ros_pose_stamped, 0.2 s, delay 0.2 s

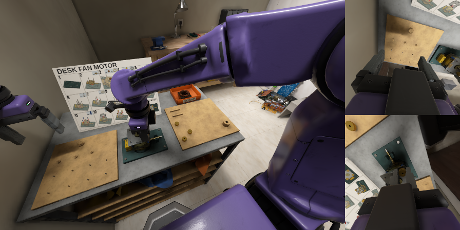R 393 -35 111, 0 0 -100, -94 34 0, 20. L 479 269 177, 0 0 -100, 0 -100 0, 94. Base. Head -23 46. Camera 125 -31 477, 64 -27 -72, -39 -92 0
right_pose: {position: {x: 0.3925, y: -0.0349, z: 0.1114}, orientation: {x: -0.576, y: 0.818, z: 0.003, w: 0.000}}
right_gripper: {position: 0.0204}
left_pose: {position: {x: 0.4789, y: 0.2692, z: 0.1773}, orientation: {x: 1.000, y: 0.000, z: -0.001, w: 0.000}}
left_gripper: {position: 0.0940}
base: {forward: 0.0000, left: 0.0000, turn_left: 0.000}
head: {pan: -0.401, tilt: 0.801}

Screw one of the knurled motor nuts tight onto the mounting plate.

right_pose: {position: {x: 0.3925, y: -0.0348, z: 0.1123}, orientation: {x: -0.623, y: 0.783, z: 0.002, w: 0.001}}
right_gripper: {position: 0.0314}
left_pose: {position: {x: 0.4782, y: 0.2692, z: 0.1776}, orientation: {x: 1.000, y: 0.000, z: 0.000, w: 0.000}}
base: {forward: -0.0002, left: 0.0002, turn_left: 0.000}
